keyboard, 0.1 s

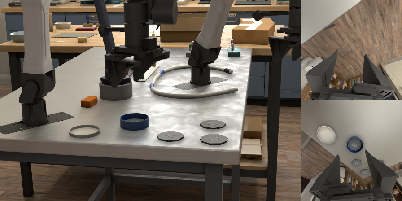R -72 293 1207, -1 100 1, 65 0 76, 75. L 361 282 1359, 0 100 -2, 80 1 59, 75. Camera 413, -1 28 96, 100 3 0

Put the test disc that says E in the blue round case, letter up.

esc
